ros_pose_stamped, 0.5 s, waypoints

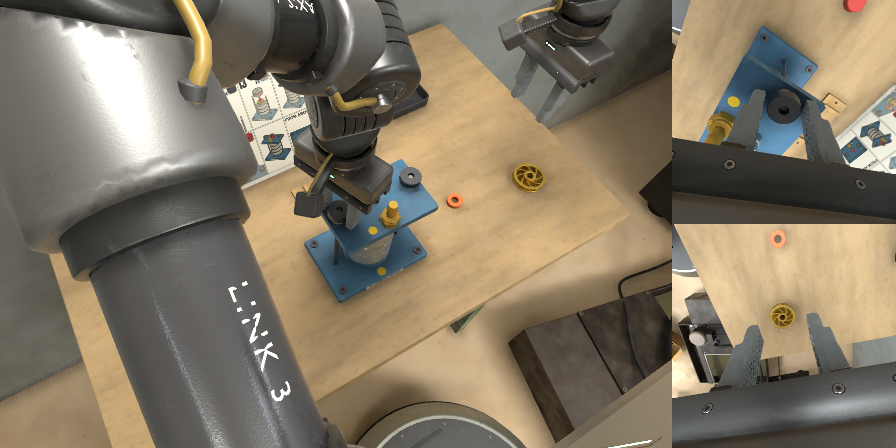R 481 -260 226, 0 0 -100, 100 0 0, 44. L 480 58 184, 0 0 -100, 93 36 0, 37. Camera 200 243 739, 41 -27 -87, -50 -87 3
right_pose: {position: {x: 0.4810, y: -0.2604, z: 0.2260}, orientation: {x: -0.706, y: -0.708, z: 0.000, w: 0.001}}
right_gripper: {position: 0.0437}
left_pose: {position: {x: 0.4800, y: 0.0582, z: 0.1844}, orientation: {x: 0.567, y: 0.824, z: 0.003, w: 0.000}}
left_gripper: {position: 0.0368}

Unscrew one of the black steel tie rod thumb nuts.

right_pose: {position: {x: 0.4808, y: -0.2605, z: 0.2264}, orientation: {x: -0.706, y: -0.708, z: -0.001, w: 0.001}}
left_pose: {position: {x: 0.4803, y: 0.0578, z: 0.1845}, orientation: {x: 0.917, y: 0.398, z: 0.002, w: 0.000}}
